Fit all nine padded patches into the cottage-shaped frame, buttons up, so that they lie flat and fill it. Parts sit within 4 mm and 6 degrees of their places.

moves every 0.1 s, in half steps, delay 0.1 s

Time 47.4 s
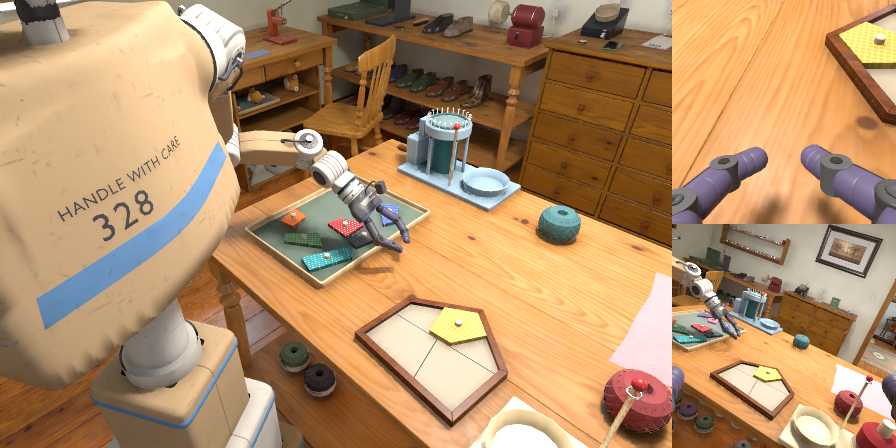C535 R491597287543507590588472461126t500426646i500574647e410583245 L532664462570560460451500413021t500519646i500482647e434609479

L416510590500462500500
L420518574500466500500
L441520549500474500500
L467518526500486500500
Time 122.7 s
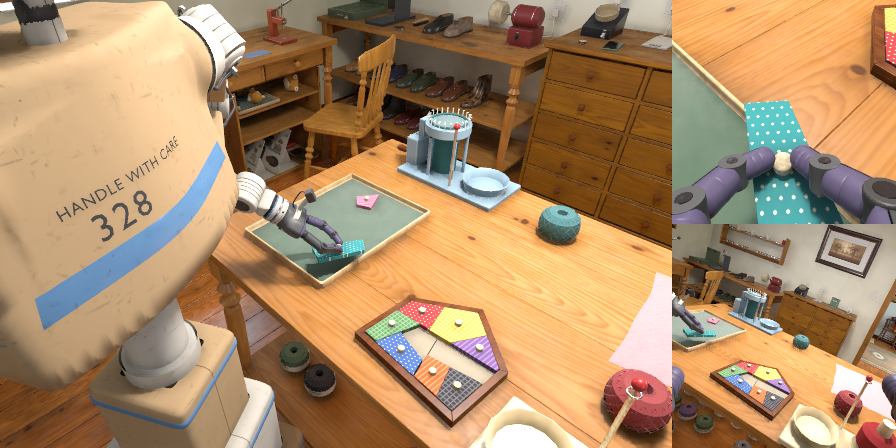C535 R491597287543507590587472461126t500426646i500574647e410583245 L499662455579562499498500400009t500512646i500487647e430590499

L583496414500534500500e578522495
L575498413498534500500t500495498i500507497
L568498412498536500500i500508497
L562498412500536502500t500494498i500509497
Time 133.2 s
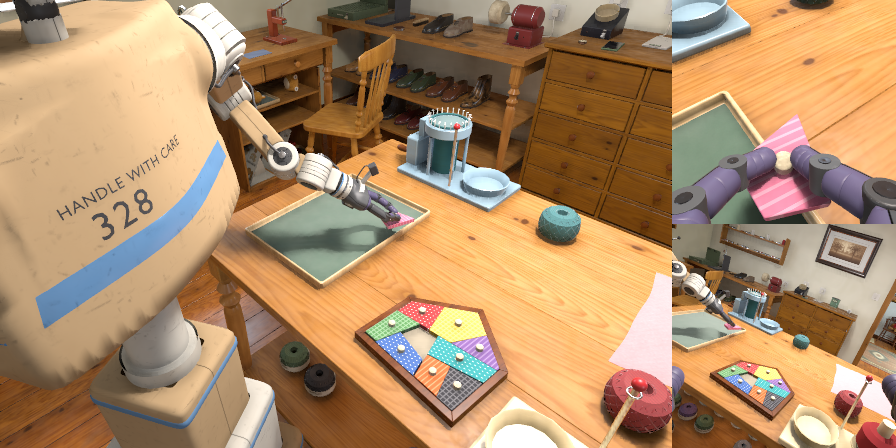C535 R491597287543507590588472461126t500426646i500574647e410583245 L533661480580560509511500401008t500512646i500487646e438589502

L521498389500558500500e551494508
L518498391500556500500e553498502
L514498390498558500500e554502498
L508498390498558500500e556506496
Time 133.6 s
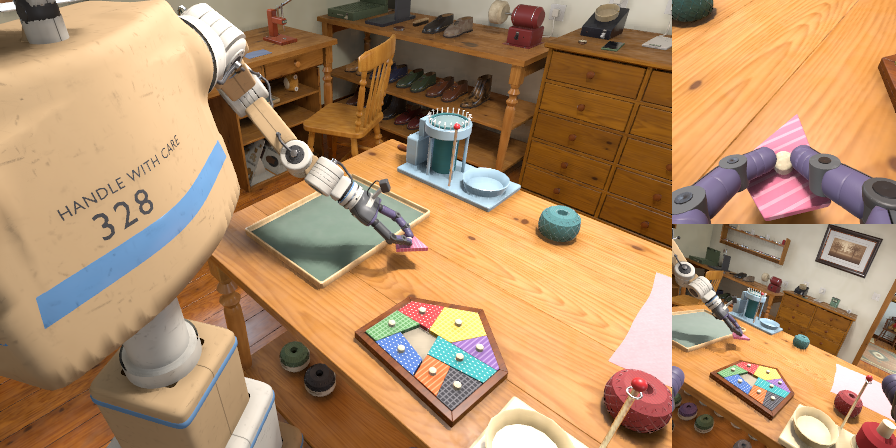C535 R491597287543507590587472461126t500426646i500574647e410583245 L538661457577560478472501404008t500512646i500487646e448588503

L505498389498558500500e559510489
L502496391498556500500
L500496393498556500500
L496496398500556502500
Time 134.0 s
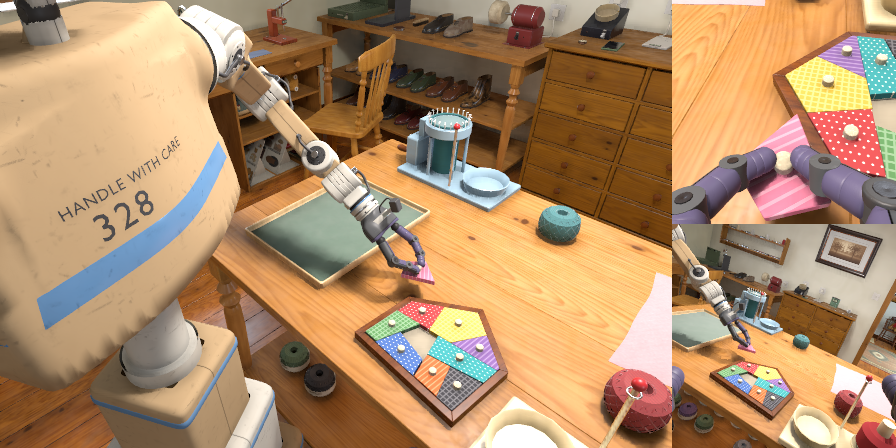C535 R492597287543507590587472461126t500426646i500574647e410583245 L539661433563559450437501422008t500512646i500487646e459591501

L495498400500558502500
L493502406500556502500
L492508412498554500500
L492518428498544500500
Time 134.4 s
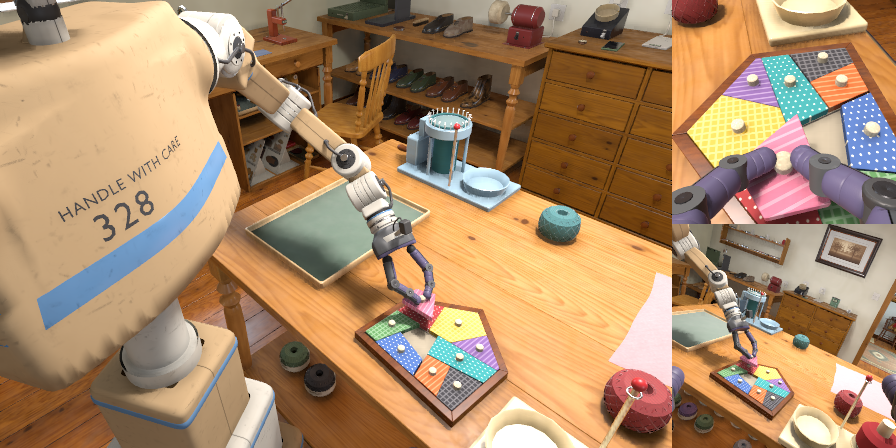C535 R492597287543507590587472461126t500426646i500574647e409583245 L537662411538560430412501452008t500512646i500487646e472595493

L494526450500532502500
L495522472500520502500
L497514490
L498506498t500495498i500507497
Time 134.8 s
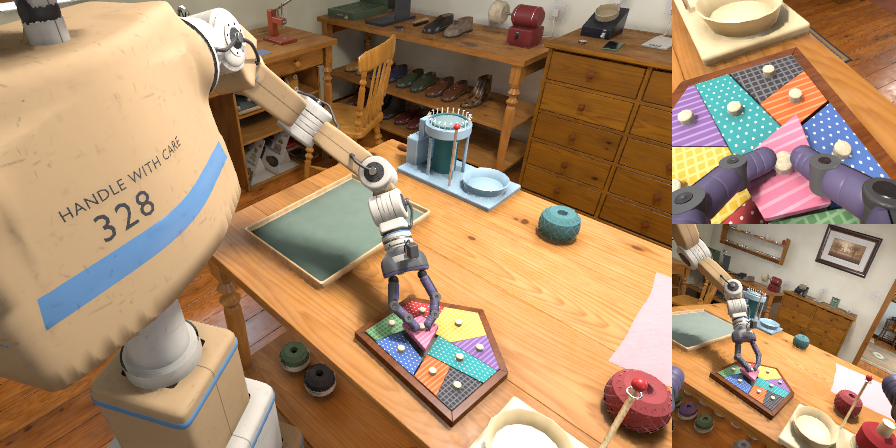C535 R492597287543507590587472461126t500426646i500574647e409583245 L536667400520559422403500475008t500512646i500487646e482599483

Lt500497499i500504499
hold
hold
L498500502500502500500
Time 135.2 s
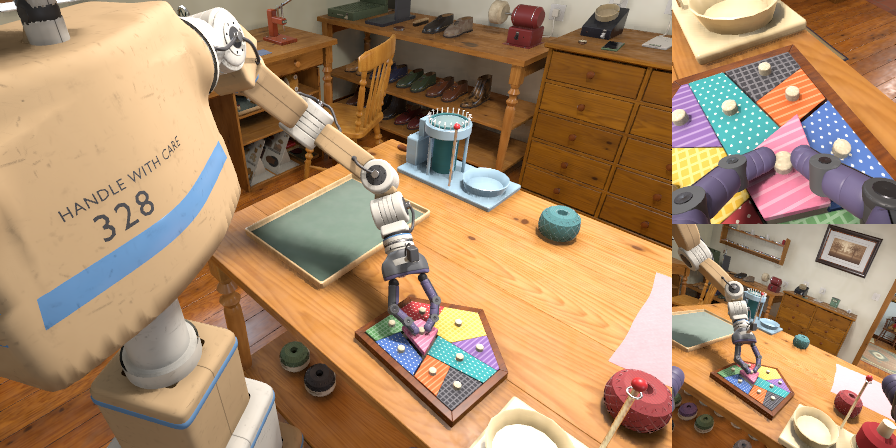C535 R491597287543507590587472461126t500426646i500574647e409583245 L536668399519559422403500476009t500513646i500487647e482599482

L500504502500504500500
L500508500500504500500
L498510500
L498510502
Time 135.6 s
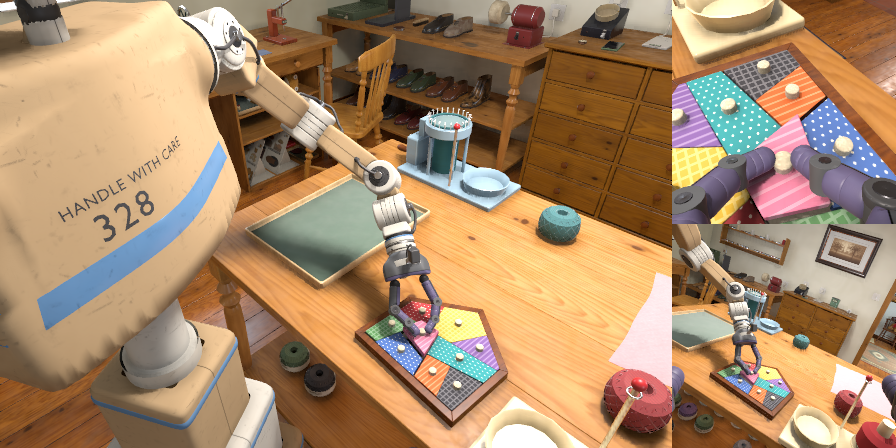C535 R491597287543507590587472461126t500426646i500574647e409583245 L536669399517559421402500478009t500513646i500487647e483599481

L498508502
L498508502
L498508500
hold
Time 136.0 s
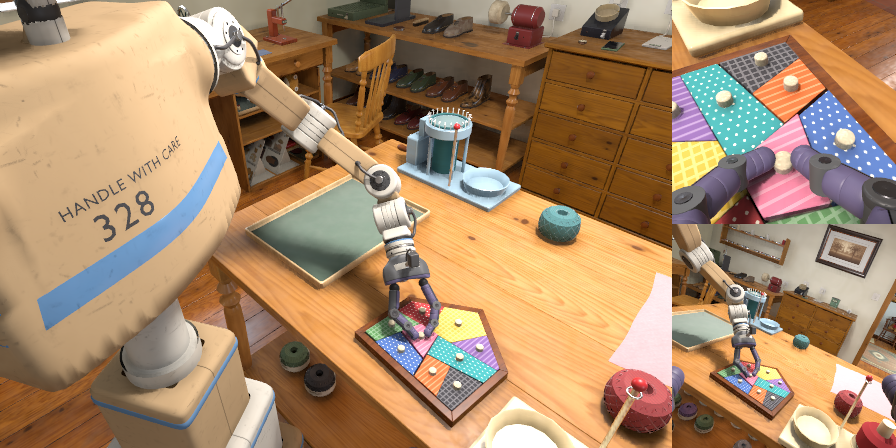C535 R491597287543507590587472461126t500426646i500574647e409583245 L536672399517559421402499478009t500513646i500487647e483600480

L498500502
L498500502
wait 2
Lt500498499i500503499
Lt500499500i500501500
Lt500502500i500498500
Lt500504500i500496500
Lt500507500i500494500
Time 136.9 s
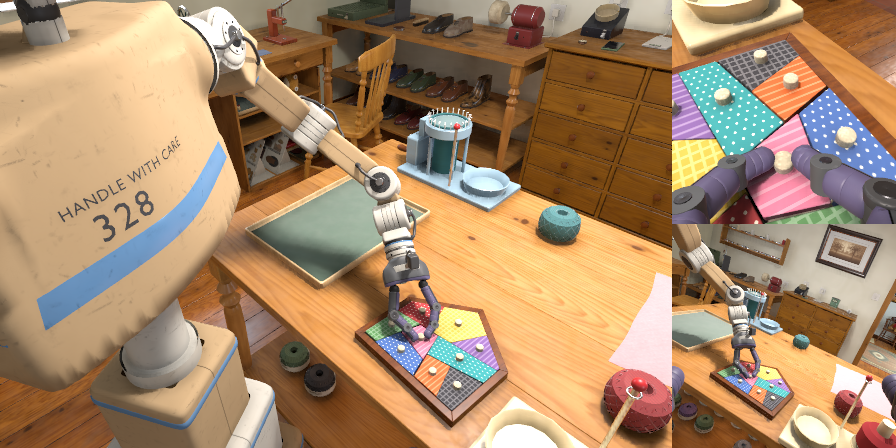C535 R491597287543507590587472461126t500426646i500574647e409583245 L536672399517559421402500478011t500513646i500486647e483600479

Lt500507500i500494500
Lt500506500i500494500
Lt500504500
L498498502t500501500
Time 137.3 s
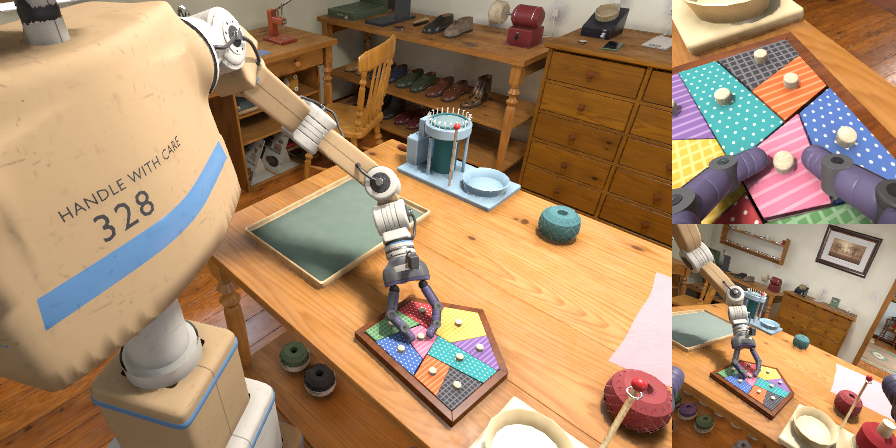C535 R491597287543507590587472461126t500426646i500574647e409583245 L536672399517559421402500478023t500521646i500481646e483601479

Lt500499500
L500492502t500498500
L498478500
L500458502500500498500t500510500i500489500
L503436510i500491500
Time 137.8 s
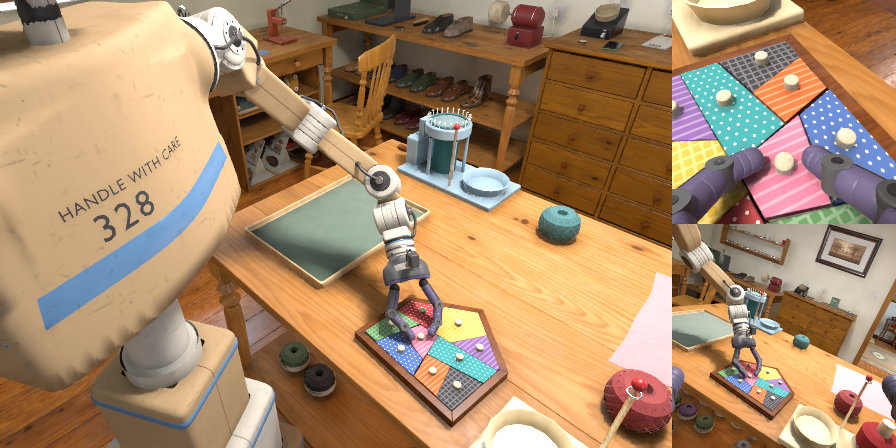C535 R492597287543507590588472461126t500426646i500574647e409583245 L536671399517560422402500478024t500520646i500479646e483600480

L509420523496500498500
L521414544492500499500e507452545
L533420563488500499500
L538438570488502497500
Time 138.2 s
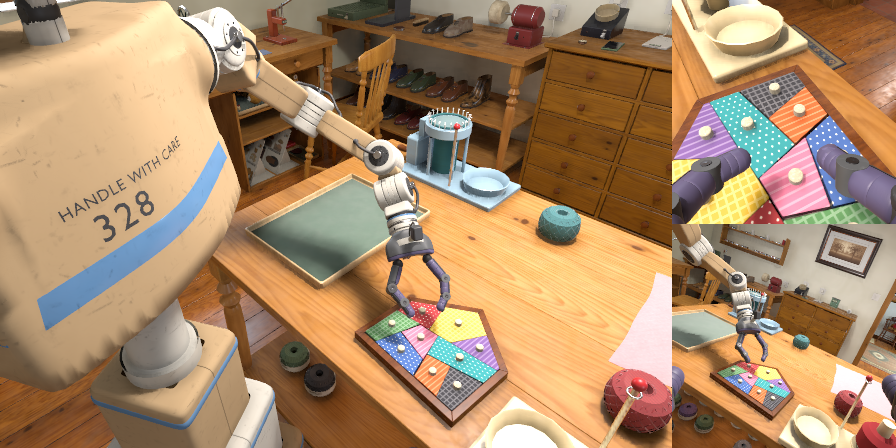C535 R491597287543507590588472461126t500426646i500574647e409583245 L539656404519558420403501478043t500530646i500470646e483593489

L531462563490502497500
L521482542492500499500
L510494521
hold
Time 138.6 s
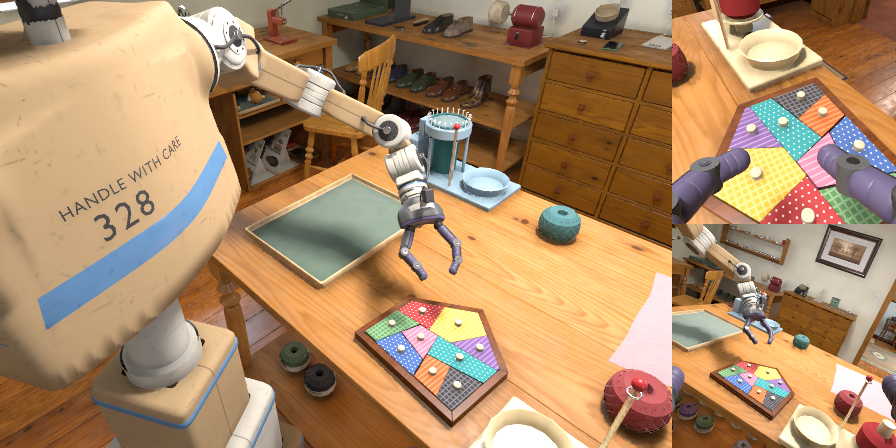C535 R492597287543507590588472461126t500426646i500574647e409583245 L545647416519552417402500478044t500530646i500470646e484586494

hold
hold
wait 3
L496496500
hold
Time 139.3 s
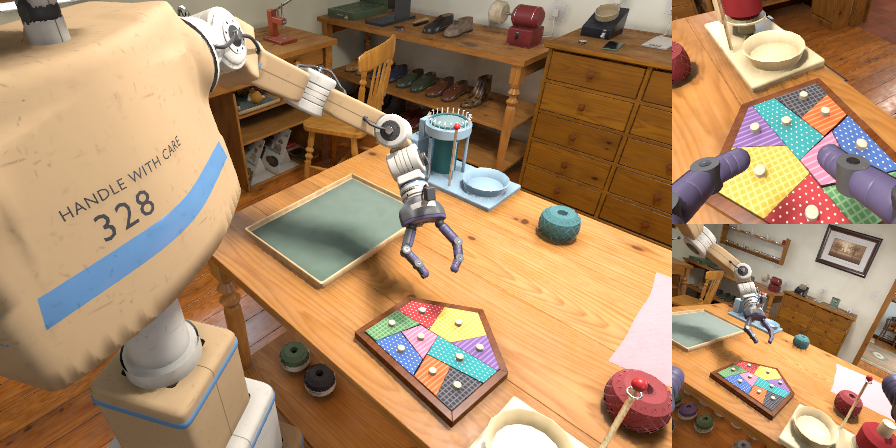C535 R491597287543507590588472461126t500426646i500574647e409583245 L546647417519551416402500478044t500530646i500470646e484586493

hold
L498498500
hold
hold
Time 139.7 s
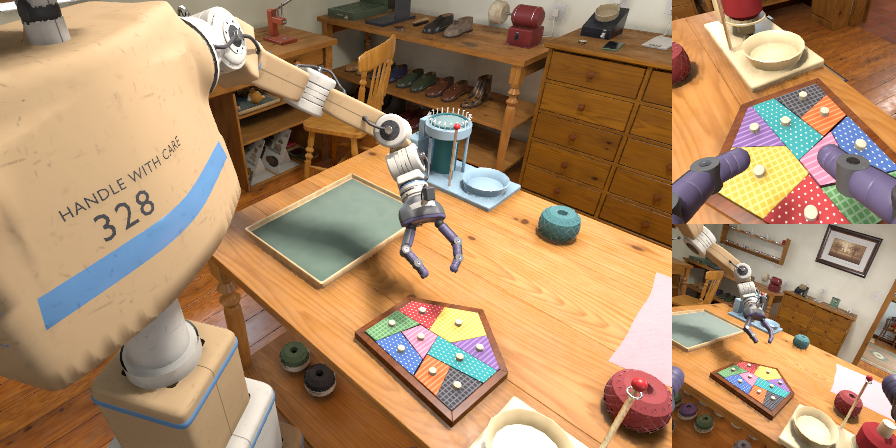C535 R491597287543507590588472461126t500426646i500574647e409583245 L546647417519551416402500478044t500530646i500470646e484586494

hold
hold
hold
hold
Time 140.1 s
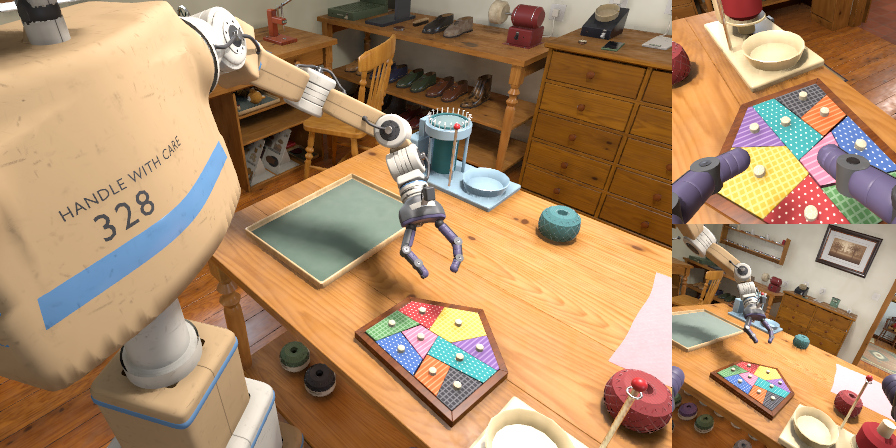C535 R491597287543507590588472461126t500426646i500574647e409583245 L546647417519551416402500478044t500530646i500470646e484586493

done
